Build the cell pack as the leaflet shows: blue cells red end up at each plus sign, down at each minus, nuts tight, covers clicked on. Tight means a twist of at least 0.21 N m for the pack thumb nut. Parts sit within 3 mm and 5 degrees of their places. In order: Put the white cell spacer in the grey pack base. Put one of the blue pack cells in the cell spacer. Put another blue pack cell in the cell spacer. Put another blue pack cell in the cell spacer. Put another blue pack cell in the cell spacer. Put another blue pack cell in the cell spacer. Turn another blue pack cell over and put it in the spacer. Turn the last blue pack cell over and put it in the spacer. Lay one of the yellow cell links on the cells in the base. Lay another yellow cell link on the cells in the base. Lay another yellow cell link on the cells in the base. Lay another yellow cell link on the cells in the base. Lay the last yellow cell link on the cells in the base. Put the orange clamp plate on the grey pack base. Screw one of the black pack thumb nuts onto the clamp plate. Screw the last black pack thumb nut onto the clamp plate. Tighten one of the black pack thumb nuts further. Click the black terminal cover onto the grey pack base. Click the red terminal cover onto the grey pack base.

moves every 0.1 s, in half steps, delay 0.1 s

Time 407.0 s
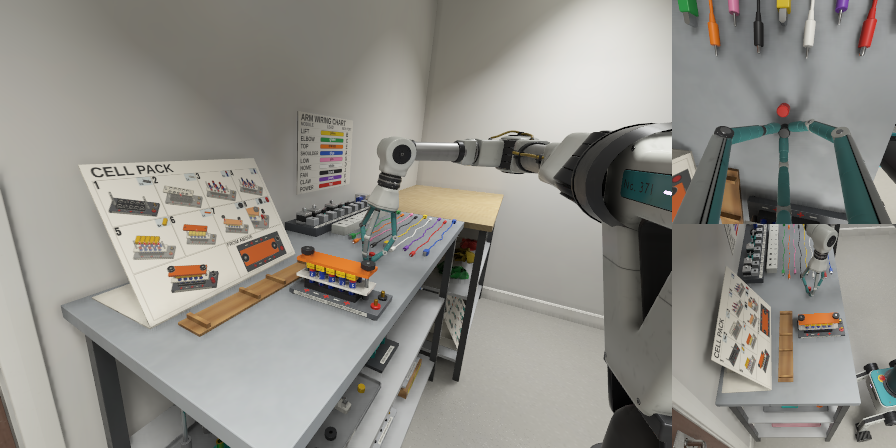C515 R527577444483598503552512416013t500488699i512507699m489506699e626502460

hold
hold
R502486488500502500500
R503476476500504500500
R504462447500508500500
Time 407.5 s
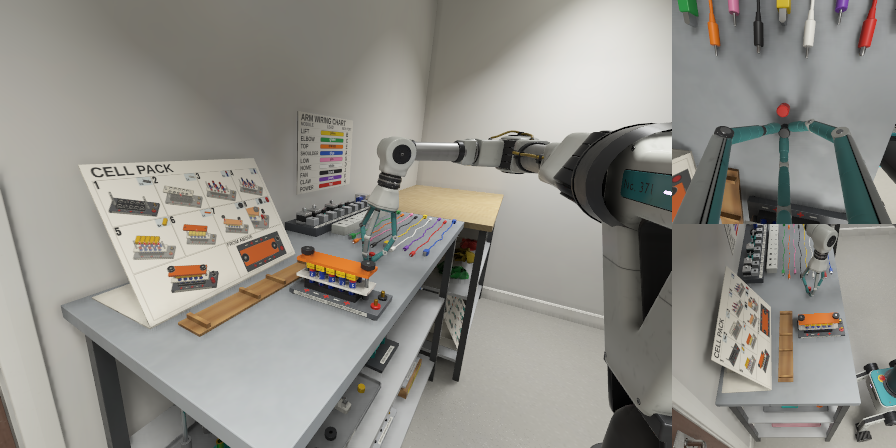C515 R527577444483599503552511415013t500488699i512507699m489506699e626502460

R506454418500512500500
R511448390500518500500e472470502
R512446372500522500500e458460502
R513446362500524500500e441446501
